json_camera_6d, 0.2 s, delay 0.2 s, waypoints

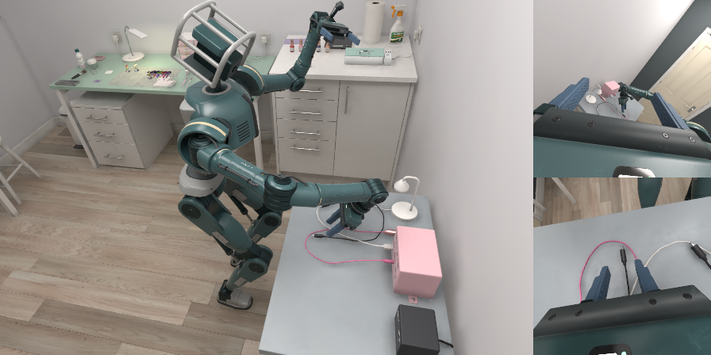R 214 166 1173, -53 60 60, 12 -65 75, 44. L 285 -510 1293, 32 65 -69, -91 2 -41, 110. Base. Camera 962, -7 -76 -65
{"right": {"position": [0.214, 0.166, 1.173], "rotation": [-0.837, -0.472, -0.277, 0.115, -0.647, 0.754], "gripper": 0.044}, "left": {"position": [0.285, -0.510, 1.293], "rotation": [0.256, -0.757, -0.601, -0.912, 0.017, -0.409], "gripper": 0.110}, "base": [0.000, 0.000, 0.000]}

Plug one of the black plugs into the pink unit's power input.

{"right": {"position": [0.205, 0.174, 1.180], "rotation": [-0.837, -0.472, -0.275, 0.118, -0.647, 0.753], "gripper": 0.021}, "left": {"position": [0.285, -0.510, 1.293], "rotation": [0.256, -0.757, -0.601, -0.912, 0.017, -0.410], "gripper": 0.110}, "base": [0.000, 0.000, 0.000]}
